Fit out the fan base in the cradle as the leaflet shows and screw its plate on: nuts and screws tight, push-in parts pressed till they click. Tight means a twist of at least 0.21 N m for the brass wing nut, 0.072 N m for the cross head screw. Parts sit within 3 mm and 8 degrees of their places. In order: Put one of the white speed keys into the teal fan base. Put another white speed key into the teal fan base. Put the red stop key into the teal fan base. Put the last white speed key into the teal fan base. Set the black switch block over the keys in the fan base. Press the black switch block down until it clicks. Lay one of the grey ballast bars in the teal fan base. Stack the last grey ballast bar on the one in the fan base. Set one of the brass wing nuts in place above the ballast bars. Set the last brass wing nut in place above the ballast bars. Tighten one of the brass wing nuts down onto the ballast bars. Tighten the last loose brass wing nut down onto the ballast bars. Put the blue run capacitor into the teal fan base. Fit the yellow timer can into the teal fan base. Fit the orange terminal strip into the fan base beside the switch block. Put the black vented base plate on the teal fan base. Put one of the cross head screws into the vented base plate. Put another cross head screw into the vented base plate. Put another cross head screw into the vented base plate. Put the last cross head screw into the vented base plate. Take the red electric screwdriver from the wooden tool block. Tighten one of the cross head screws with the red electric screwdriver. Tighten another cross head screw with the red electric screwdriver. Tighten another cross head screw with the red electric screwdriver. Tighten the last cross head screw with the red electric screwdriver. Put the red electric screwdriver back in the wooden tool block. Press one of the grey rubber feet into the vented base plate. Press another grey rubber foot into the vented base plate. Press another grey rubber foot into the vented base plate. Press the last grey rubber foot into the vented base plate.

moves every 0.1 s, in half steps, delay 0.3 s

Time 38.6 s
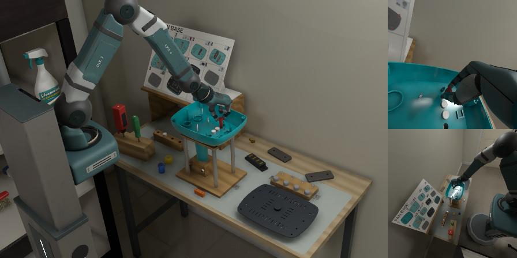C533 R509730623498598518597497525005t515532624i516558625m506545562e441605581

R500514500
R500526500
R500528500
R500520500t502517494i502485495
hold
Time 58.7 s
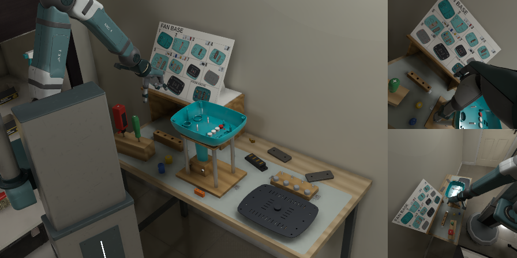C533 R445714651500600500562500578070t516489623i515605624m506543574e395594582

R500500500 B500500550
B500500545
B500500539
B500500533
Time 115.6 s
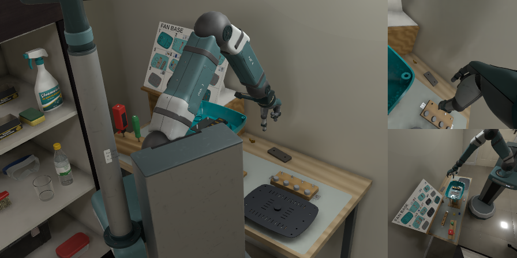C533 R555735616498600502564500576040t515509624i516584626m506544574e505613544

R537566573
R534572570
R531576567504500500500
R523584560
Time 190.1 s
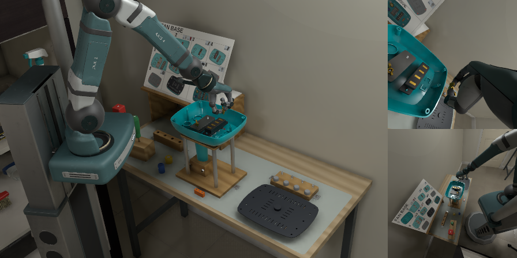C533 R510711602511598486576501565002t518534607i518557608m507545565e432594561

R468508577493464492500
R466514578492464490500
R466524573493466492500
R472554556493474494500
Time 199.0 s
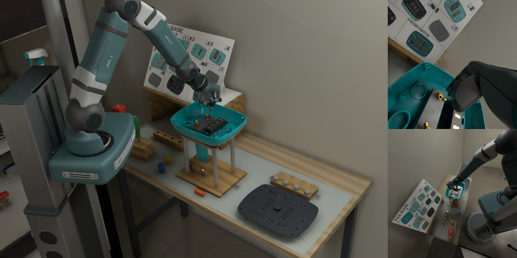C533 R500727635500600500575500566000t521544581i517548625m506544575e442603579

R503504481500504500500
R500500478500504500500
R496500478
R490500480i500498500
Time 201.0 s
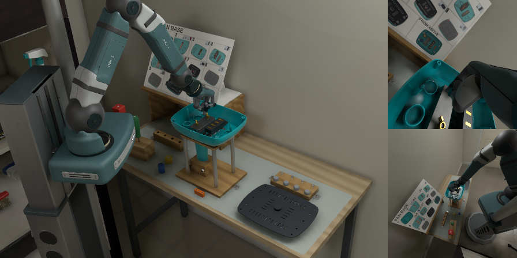C533 R495731636500600500574500568000t521544581i518543623m506544575e442604582

R513500478500504500500i499505502
R505502474500504500500t500501500i498508503
R498502473500504500500
R491500476
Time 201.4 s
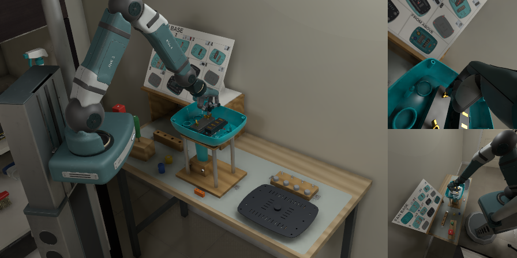C533 R499731635500600500575500566000t521543580i518544623m506544575e444605581

R484500481i500499500
R480500488
R479500495500498500500
R477502502500496500500i501494498
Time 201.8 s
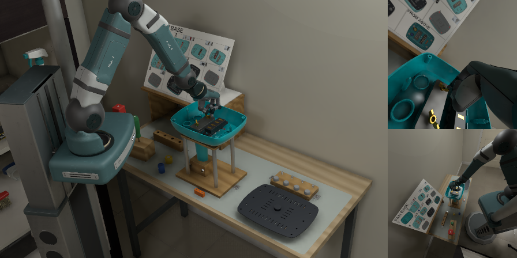C533 R499731630500600501577499564000t521544580i516553626m506544575e444604579

R478502509498494501500i501493498
R481500516498494501500i501493498
R487500522500494500500i501495498
R495500526i500497499
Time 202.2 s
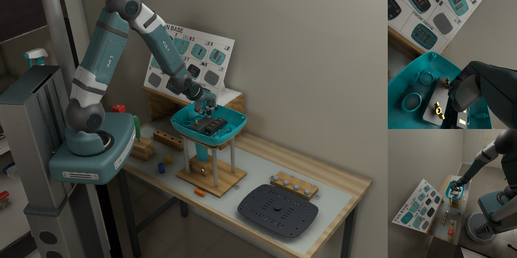C533 R495731629501600501576499565000t521544580i516553626m506544575e442602579

R503500525500496500500i500498499
R510500520500498500500i500499500
R515500516
R519500510500502500500i500502501
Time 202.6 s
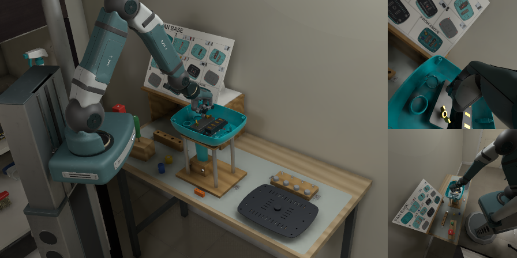C533 R493731633500600500574500567000t521544580i518545623m506544575e441603580

R521500505i499504501
R523500498500504500500
R522500489502506499500i499507502
R517500483502506499500i499508503
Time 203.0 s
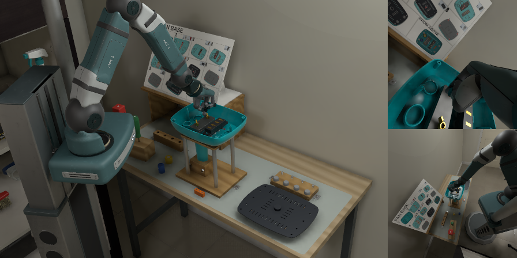C533 R495731636500600500573500568000t521544580i518542622m506544575e443604582

R513500478500504500500
R508502476500504500500i498508503
R502504473500504500500
hold
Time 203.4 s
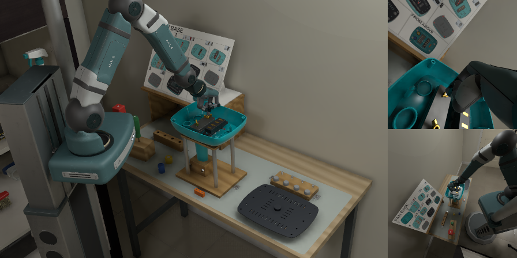C533 R499731635500600501576499565000t521543580i518544623m506544575e444605581

R497498493
Ri500496499
R499500498i501495499
Ri501494498
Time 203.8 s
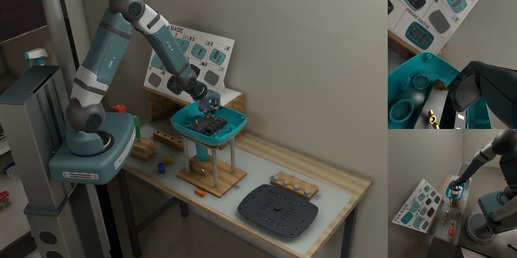C533 R500732631500600501577499563000t521544580i516554626m506544575e444604580

R496500495i501494498
R493500492i501494498
R490500491i501492498
R489500494i501491497
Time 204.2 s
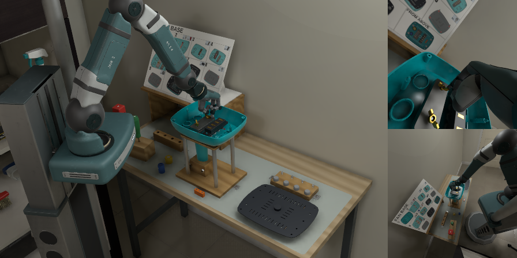C533 R500732630500600501577499563000t521544580i516553626m506544575e444604580

R487500494i501494498
R486500497498498501500
R487500499
R487500501500498500500
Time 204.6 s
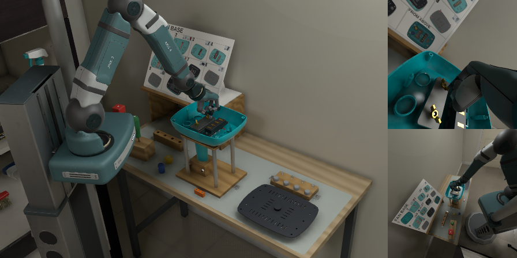C533 R498732629501600501577499563000t521544580i517549625m506544575e443603579

R488500503500498500500
R488498507500498500500
R488498509500496500500i500501500
R491500510
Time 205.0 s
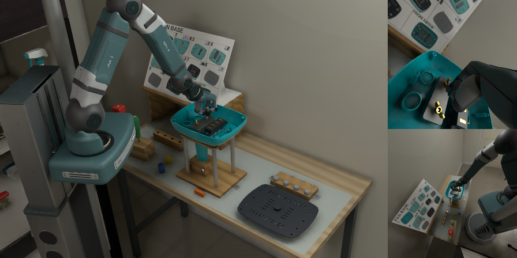C533 R496732629500600500577500564000t521544580i518546624m506544575e442603579

R494500511500498500500
R494500511500498500500
R496500512500498500500i499504502
R499500513500498500500i499505502
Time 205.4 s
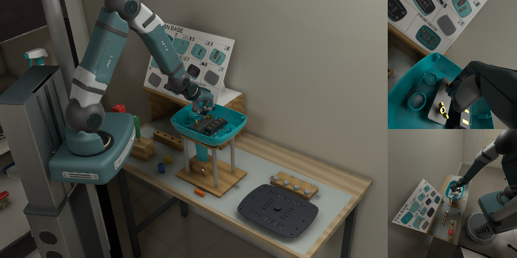C533 R493732630500600500575500566000t521544580i518545623m506544575e442602579

R501500513500498500500i499503501
R503502512500498500500i499504501
R504502511i499504501
R506502510i499504501
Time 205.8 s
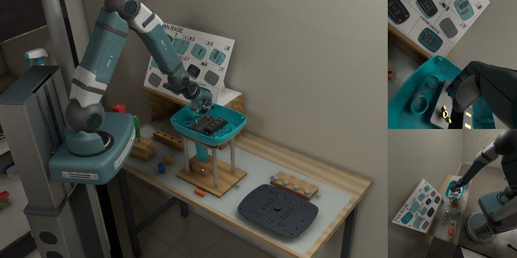C533 R493731632500600500574500567000t521544580i518545623m506544575e441603580

R508502510i499503501
R510500509i499504502
R511500506i499505502
R512500504i499504502
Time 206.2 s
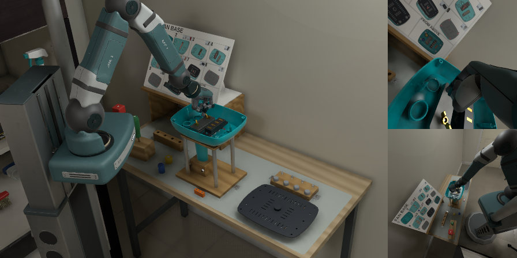C533 R493732634500600500573500568000t521544580i518545623m506544575e442603581

R514500503
R513500501500502500500i499505502
R514500499i499507502
R513500495500502500500
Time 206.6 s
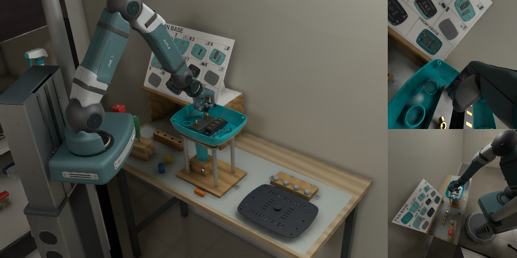C533 R495732636500600500574500568000t521544580i518545624m506544575e443604582

R512500493502502499500
R512500491502504499500i499504501
R511500489i499501500
R508500488500502500500
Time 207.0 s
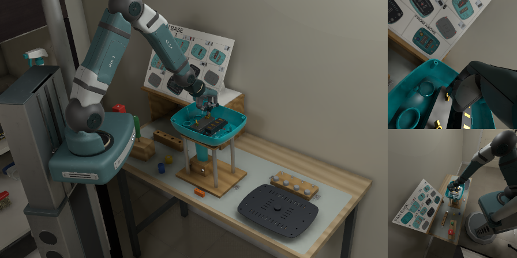C533 R498732636500600500574500567000t521544580i517548625m506544575e444605582

R506500487500502500500i499501500
R503500486500502500500
R500500485500502500500
R499500486i500499500
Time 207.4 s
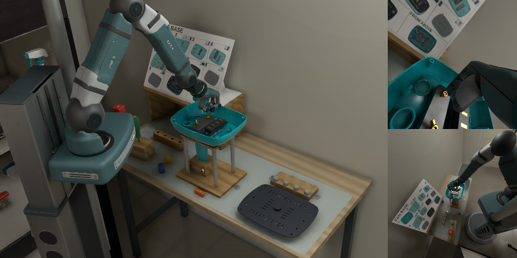C533 R500732634500600501576499565000t521544580i517551625m506544575e444605581

R497500486500502500500i500497499
R496500489i501495498
R496500489i501494498
R493500488i501493498
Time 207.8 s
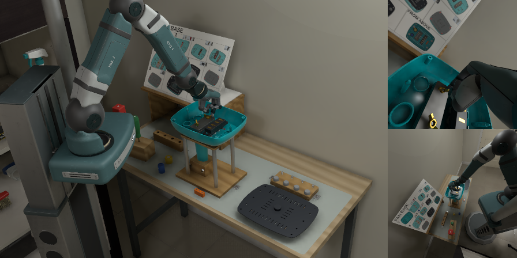C533 R500732632501600501577499564000t521544580i516553626m506544575e444604580

R489498489i501492497
R486500492i501491497
R488500496i502491496
R487500499498498501500i502491497
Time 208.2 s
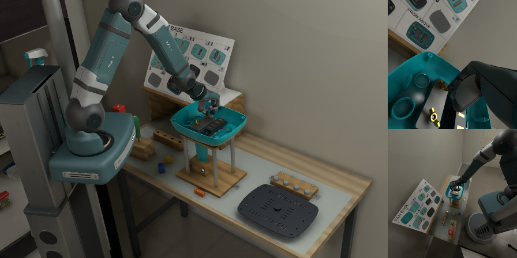C533 R499732630501600501577499564000t521544580i517551625m506544575e444604579

R487500501i501492497
R486498503500498500500i501492496
R487498505500498500500i501494497
R490500506500498500500i500497499
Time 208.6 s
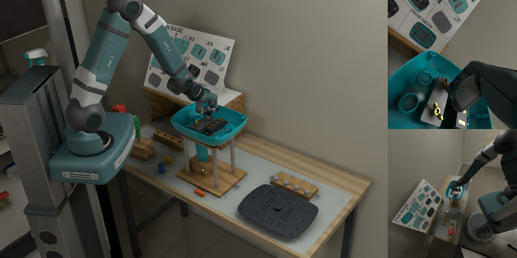C533 R497732629500600500577499564000t521544580i518544623m506544575e443603579

R492500507500498500500i499505503
R493500509500496500500i499505502
R494500511i499507502
R496500512500498500500i499506502
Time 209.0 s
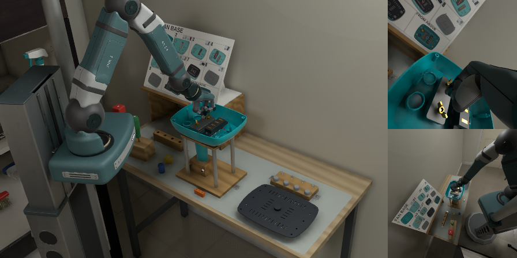C533 R494732629500600500576500565000t521544580i519538621m506544575e442603579

R499500513500498500500i499507502
R499500513500498500500i499503501
R500498511
R502500510500498500500
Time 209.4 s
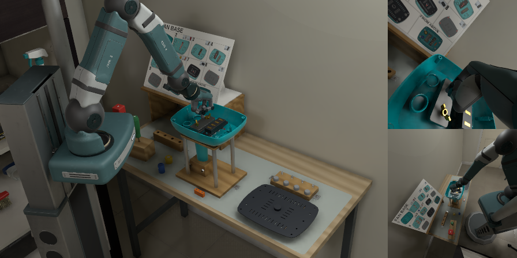C533 R493732631500600500574500567000t521544580i518545623m506544575e441603580

R504500511
R506500510
R507500508
R509500505
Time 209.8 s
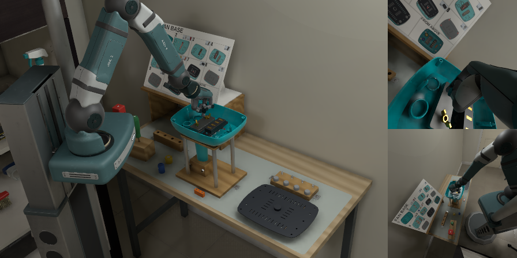C533 R493732634500600500573500568000t521544580i517546624m506544575e442603581

R512500504
R512500504500502500500
R511500502
R510500498500502500500
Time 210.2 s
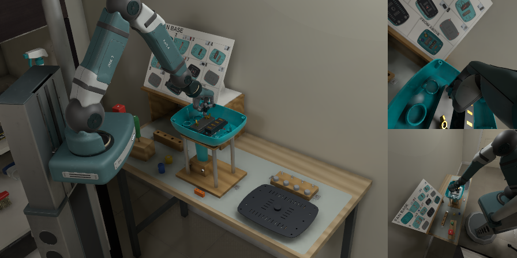C533 R495732636500600500573500568000t521544580i517546624m506544575e442604582

R511500496
R510500494500502500500
R510498494500504500500
R510498492
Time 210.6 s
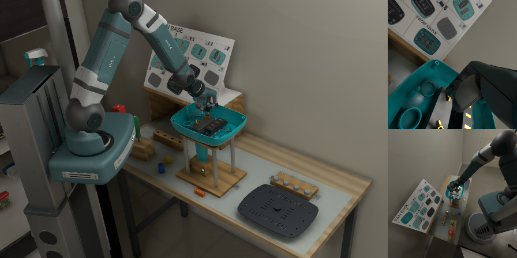C533 R497732636500600500574500567000t521544580i517546624m506544575e443605582

Ri500503501
R505500496
hold
Ri499503501
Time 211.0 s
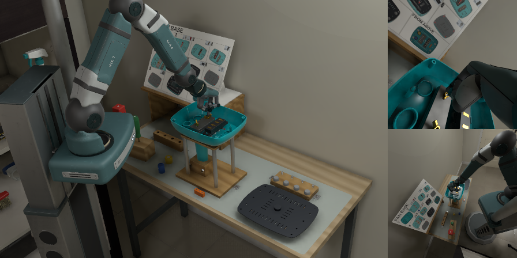C533 R499732635500600500575500566000t521544580i518546624m506544575e444605582

hold
Ri499503501
hold
R501500497
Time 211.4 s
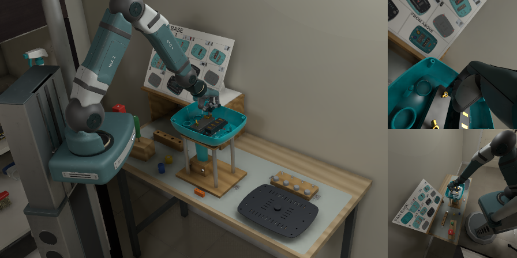C533 R499732635500600500575500566000t521544580i518547624m506544575e444605582

R504500494
R505500490502502499500
R506500487502504499500
R503500486
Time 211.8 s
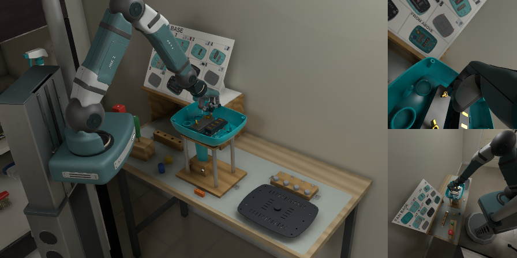C533 R499732635500600500575500566000t521544580i517549625m506544575e444605582

R500500485i500499500
R499500486500502500500i500498499
R497500486i500497499
R495498487i500498499
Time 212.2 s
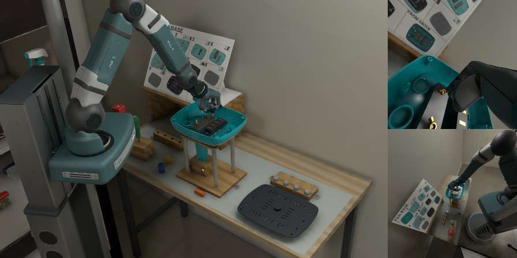C533 R500732633500600501577499564000t521544580i517550625m506544575e445605581

R493498488i500499500
R490500491
R488500492i500497499
R489500494i501495498
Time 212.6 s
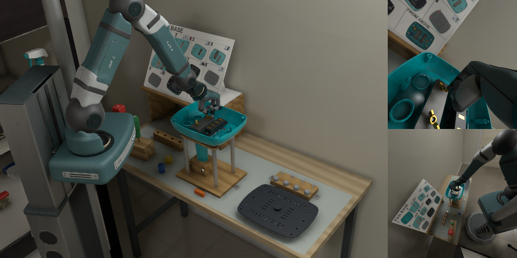C533 R500732630501600501577499564000t521544580i517551626m506544575e444604580

R488500496i501491497
R487500499498498501500i502489496
R487500501i501491497
R486500503500498500500i501493498
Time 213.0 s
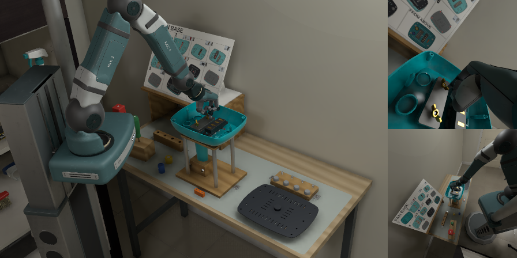C533 R498732629501600501577499564000t521544580i516553626m506544575e443603579

R487498505500498500500i500497499
R488498507500496500500
R491500510i500498499
R494500511500498500500i499500500
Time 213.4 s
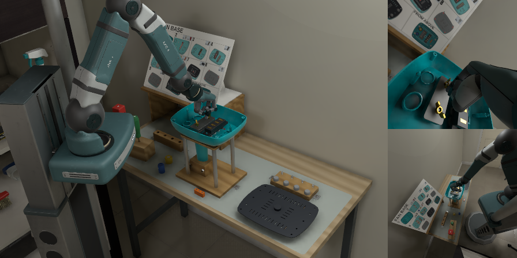C533 R495732629500600500576500565000t521544580i518546624m506544575e442603579

R496500512500498500500i499502501
R496500512500498500500i499504501
R499500513500498500500i499503501
R501500514500498500500
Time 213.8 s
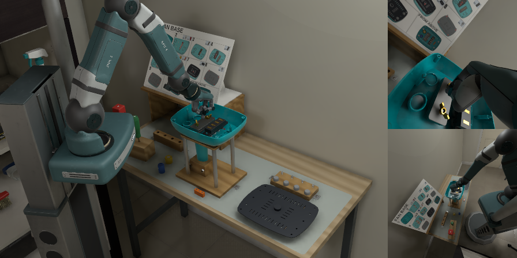C533 R493732630500600500575500566000t521544580i518542622m506544575e441603580

R504498516
R508498514
R511498513501498497500i499504502
R513498510i499506502
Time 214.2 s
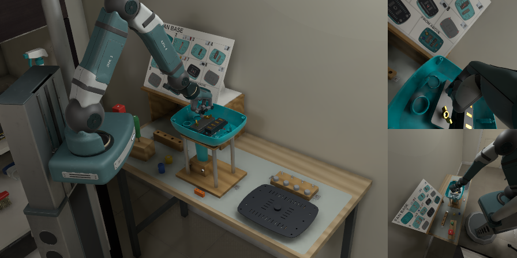C533 R492732633500600500574500567000t521543580i518542622m506544575e441603581

R512500508500500500500
R514500508i498511504
R515500505500502500500i497513505
R516500502i498513504
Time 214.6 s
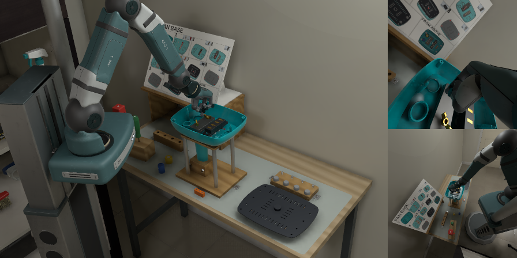C533 R493732635501600500573499568000t521544580i519540622m506544575e442604582

R515500500i498511503
R515500500500502500500
R516500496
R517500493502504499500
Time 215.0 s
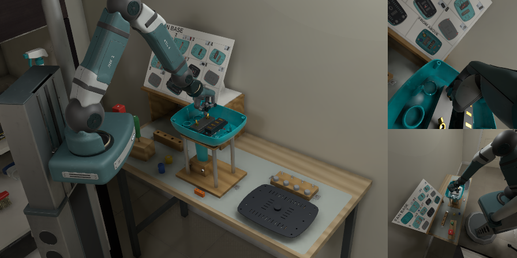C533 R496732636500600500574500568000t521544580i517546624m506544575e443604582

R502500499500500500500
hold
Ri498511503
hold
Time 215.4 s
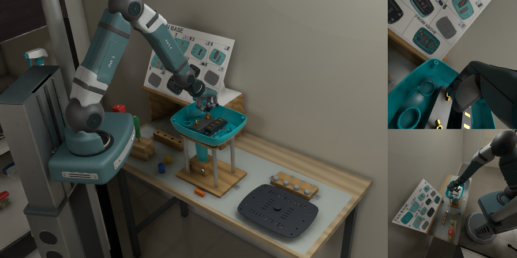C533 R497732636500600500575500567000t521544580i518545623m506544575e444605582

Ri498508502
hold
R502500499i499506501
R502490499
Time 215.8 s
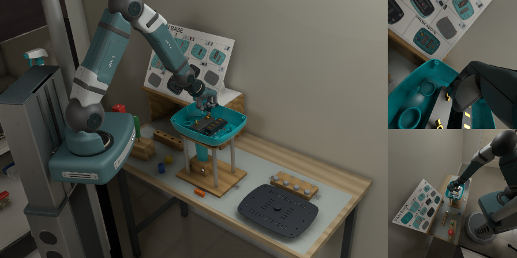C533 R497732636500600500574500567000t521544580i517552626m506544575e443605582

R503478497i499505501
R516476485500504500500i499503501
R529482469500510500500i499501500
R526492473i501494499
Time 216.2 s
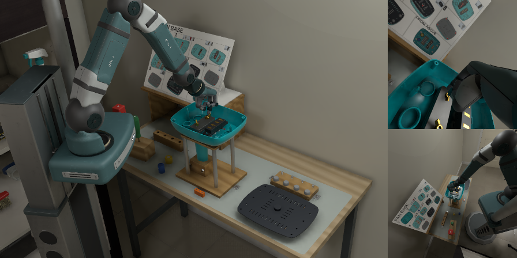C533 R497730636500600500574500567000t521544580i516555626m506544575e442604581

R510496487500504500500
Ri501495499
R501500497i501495499
hold
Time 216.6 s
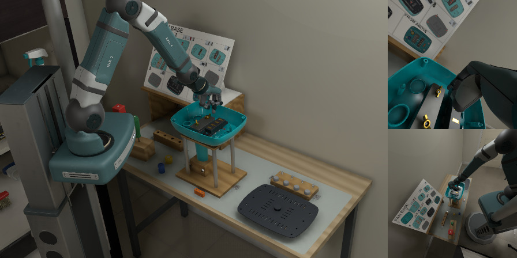C533 R501727632500600500577500564000t521544580i516554626m506544575e442603578

hold
hold
R483502522500494500500
R469506540501488497500
R474514532501490497500
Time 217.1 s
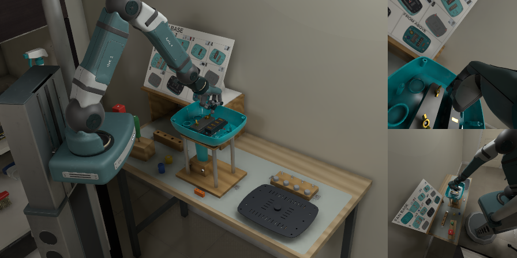C533 R501727631500600500577500563000t521544580i517548625m506544575e442602578

R490518513500496500500
R498518501
R500514500
R503508497500502500500
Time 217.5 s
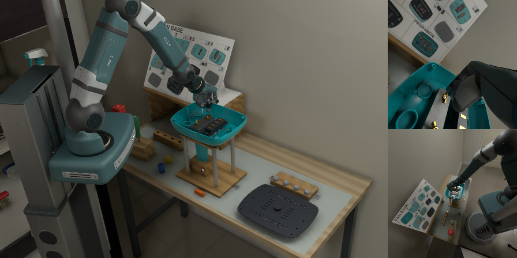C533 R497729637501600500574499568000t521544580i517548625m506544575e442603581

R508504493
R510500492500502500500
R508500493500502500500i500499500
R509500490500504500500
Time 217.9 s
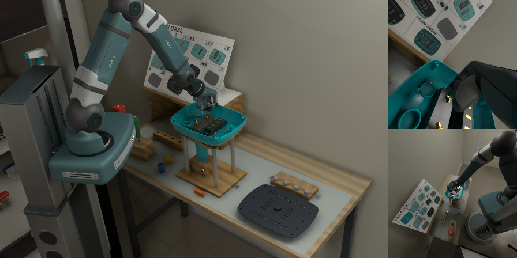C533 R497732637500600500574500568000t521544580i517548625m506544575e443605582

R508500488
R508498486i499501500
R507498484500502500500
hold
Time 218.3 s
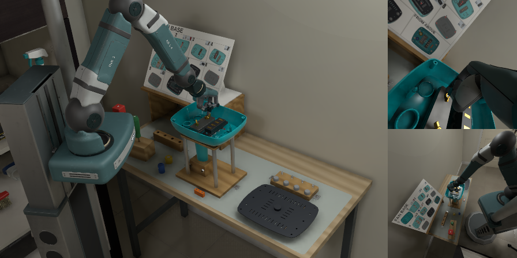C533 R498732636500600500575500566000t521544580i518547624m506544575e444605582

Ri499502501
hold
hold
R506500489i499501500
